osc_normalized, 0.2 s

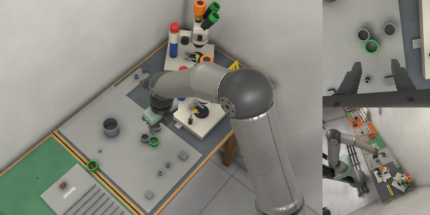R 520 -87 113, 4 2 -100, -11 -99 -3, 48. Base. Camera 113 361 1118, 37 -42 -83, -74 -67 1

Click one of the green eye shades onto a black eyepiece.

[0.115, 0.052, -0.125, -0.036, 0.056, 0.125, 0.12, 0.000, 0.000, 0.000]
